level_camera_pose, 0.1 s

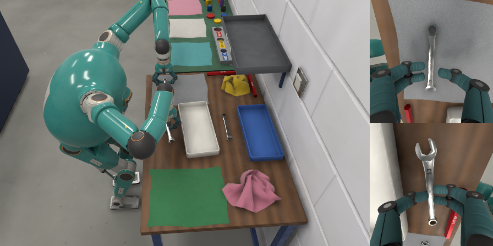R -88 1013 887, 0 100 0, -97 0 -24, 8, tips 0 -14 129, 12 11 131, -12 11 131. L -115 1014 1213, 0 100 1, 100 0 5, 22, tips 0 20 130, 12 -19 131, -12 -19 131. Base. Camera 1045, -1 74 68, 100 1 0
R478753472500600500403500476008t500500500i500500500m500500500 L471753553500600501600500505022t500500500i500500500m500500500 B500500500

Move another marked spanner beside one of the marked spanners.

R478753472500600500403500476000t500503498i500496498m500496498 L472751561500600501600500505022
